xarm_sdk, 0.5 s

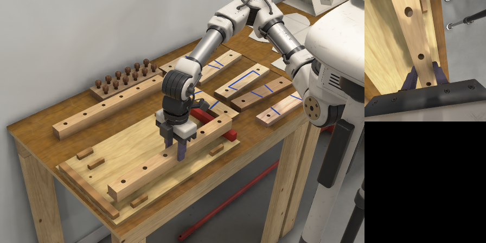R 513 270 83, 0 -1 -100, -100 0 0, 38. Base. Camera -199 969 994, 55 -55 -63, -69 -72 4
arm.set_servo_cartesian([512.9, 269.7, 82.5, -179.8, -0.4, -89.8])
arm.set_gripper_position(292)
base.move(0.0, 0.0, 0.0)

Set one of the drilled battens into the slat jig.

arm.set_servo_cartesian([512.5, 273.2, 74.3, -179.8, -0.3, -89.8])
arm.set_gripper_position(202)
